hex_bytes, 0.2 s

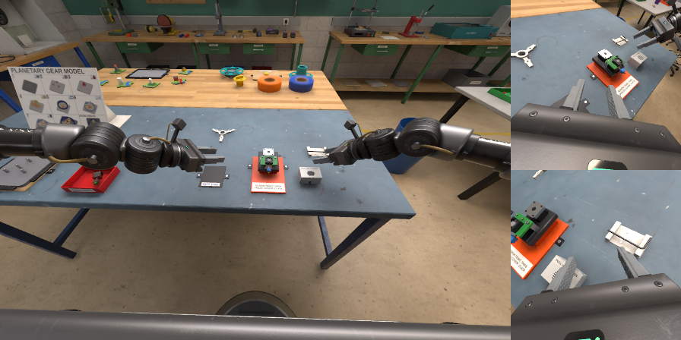R 264 455 492, -49 70 53, 74 0 67, 77. L -128 381 416, 68 50 54, 62 0 -79, 41. Base. Head 1 48. Camera 521, 0 74 68, 100 0 0

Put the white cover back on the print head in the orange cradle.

7B969A79F5F97E39F82D58008008008008008009EE800800800800800
